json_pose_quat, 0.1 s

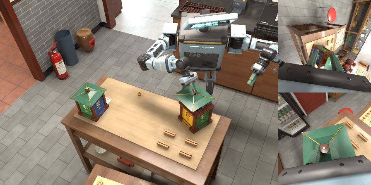R 555 -25 297, 44 43 -79, 71 -70 1, 29. L 482 316 346, 57 -41 -71, 58 -41 71, 40. Base. Camera 1816 -20 1609, -67 -20 -72, -20 98 -9
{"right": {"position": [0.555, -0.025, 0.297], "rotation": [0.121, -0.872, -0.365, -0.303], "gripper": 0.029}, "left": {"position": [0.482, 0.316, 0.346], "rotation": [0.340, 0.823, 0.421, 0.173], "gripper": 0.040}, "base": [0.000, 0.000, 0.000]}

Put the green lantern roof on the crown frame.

{"right": {"position": [0.562, -0.005, 0.281], "rotation": [0.119, -0.875, -0.357, -0.304], "gripper": 0.000}}
